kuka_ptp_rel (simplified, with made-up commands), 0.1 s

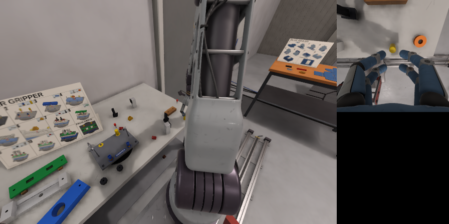R joints 53 27 123 0 29 37, 542 -357 63, 0 0 -100, 1 -100 0, 29, tips 18 -22 146, 18 23 147, -18 22 147, -18 -23 146. Torso joints 435. Base. Camera 258 129 564, 51 -54 -66, -73 -69 0

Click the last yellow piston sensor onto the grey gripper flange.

PTP_REL {A1 -0.24, A2 1.38, A3 0.14, A4 -0.03, A5 -1.50, A6 0.27}
GRIP(29.1)
